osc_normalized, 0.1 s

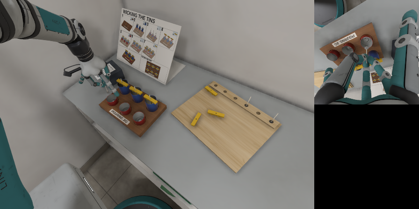R 430 481 162, 6 -1 -100, 96 29 5, 0, tips 0 -7 146, 107 -35 134, 6 6 148, -5 6 148, -104 -34 137. Base. Camera 269 -102 672, 36 49 -80, 70 -71 -12

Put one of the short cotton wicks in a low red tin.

[-0.002, 0.001, -0.049, -0.005, -0.001, -0.006, 1.00, 0.000, 0.000, 0.000, 0.000, 0.000, 0.000, 0.000, 0.000, 0.000, 0.000, 0.000, 0.000, 0.000, 0.000, 0.000, 0.000, 0.000, 0.000]
